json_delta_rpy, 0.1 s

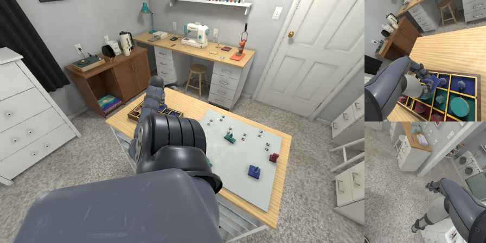R 496 -113 1293, 0 0 -100, 100 0 0, 96, tips 15 -12 123, 21 106 124, 4 106 125, -13 107 122, -28 104 102. L 76 791 981, 1 -1 -100, 0 -100 1, 9, tips 15 -34 124, 24 -58 125, 6 -57 125, -10 -43 56, -22 -42 51. Base. Head 79 46. Camera 65 79 1541, 13 68 -72, 98 -19 0

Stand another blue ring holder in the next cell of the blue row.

{"left": {"position": {"x": -16.8, "y": 19.5, "z": -1.3}, "rotation": {"roll": -0.2, "pitch": 0.0, "yaw": 5.5}, "grip": 0.00, "middle": {"middle_x": 0.2, "middle_y": 1.4, "middle_z": -1.0}, "ring": {"ring_x": -0.9, "ring_y": -0.8, "ring_z": 0.1}}}
